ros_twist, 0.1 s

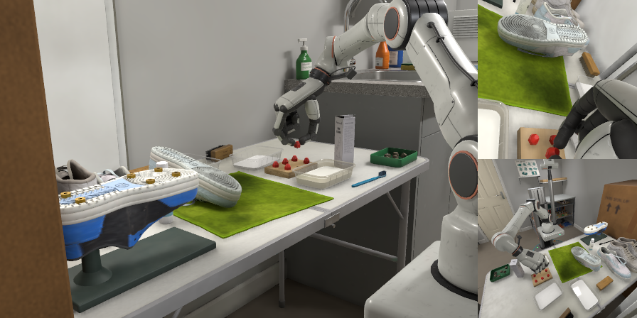R 651 -297 778, 0 0 -100, 55 84 0, 3, tips 24 49 155, 26 82 157, 9 64 89, -15 61 79, -31 60 72. Base. Camera -112 767 1072, 66 -71 -24, -74 -67 -3

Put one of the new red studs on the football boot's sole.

twist: {linear: {x: -0.031, y: 0.218, z: 0.086}, angular: {x: 0.00, y: -0.01, z: 0.32}}
gripper: {position: 0.000}
thumb: {thumb_x: 0.000, thumb_y: 0.000, thumb_z: 0.000}
index: {index_x: 0.000, index_y: 0.000, index_z: 0.000}
middle: {middle_x: 0.000, middle_y: 0.000, middle_z: 0.000}
ring: {ring_x: 0.000, ring_y: 0.000, ring_z: 0.000}
little: {little_x: 0.000, little_y: 0.000, little_z: 0.000}
cmd_vel: {linear: {x: 0.000, y: 0.000}, angular: {z: 0.00}}
